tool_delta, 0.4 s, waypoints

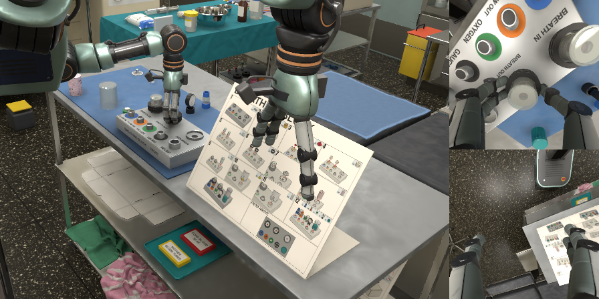R 110 372 604, 0 100 0, -34 0 94, 126, tips 0 -75 146, 12 74 147, -12 74 147. L -119 658 1313, 0 100 -1, 10 1 100, 47, tips 0 32 145, 12 -33 147, -12 -31 146. Base. Camera 736, 3 51 86, 100 -6 0

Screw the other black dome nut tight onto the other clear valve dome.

R500500500 L500498500501501600485t500484495i500514497m500513497 B500500500
